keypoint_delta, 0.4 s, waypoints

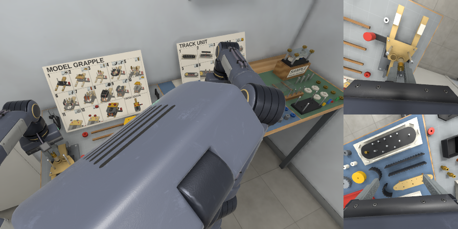R 215 588 655, 0 100 0, -99 0 -14, 110. L -411 648 388, 0 100 0, -78 0 -62, 14. Base. Camera 749, 3 73 68, 100 -4 0

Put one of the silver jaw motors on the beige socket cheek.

R501501500499500502500500500 L499506500513500509491500491
